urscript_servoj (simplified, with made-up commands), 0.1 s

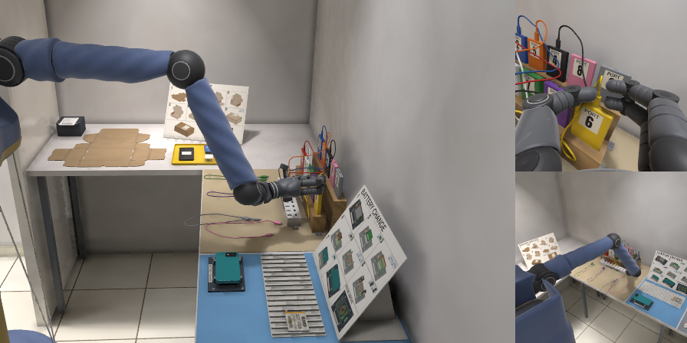R joints 6 95 -107 70 67 -52 -151, 213 -1248 189, 56 -83 -1, -81 -55 21, 12, tips 0 -18 158, 15 16 160, -15 16 160. Torso joints 850. Base. Camera -1538 -1182 1012, 91 8 -42, 10 -99 3
servoj([0.1123, 1.6537, -1.8640, 1.2277, 1.1681, -0.9042, -2.6434])
rq_move(236)
set_thumb([0.000, -0.018, 0.158])
set_index([0.015, 0.016, 0.160])
set_middle([-0.015, 0.016, 0.160])
set_torso([0.850])
set_base([0.000, 0.000, 0.0000])

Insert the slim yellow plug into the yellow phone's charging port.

servoj([0.1124, 1.6536, -1.8639, 1.2278, 1.1686, -0.9046, -2.6444])
rq_move(217)
set_thumb([0.000, -0.024, 0.159])
set_index([0.015, 0.021, 0.160])
set_middle([-0.015, 0.022, 0.160])
set_base([0.000, 0.000, 0.0005])
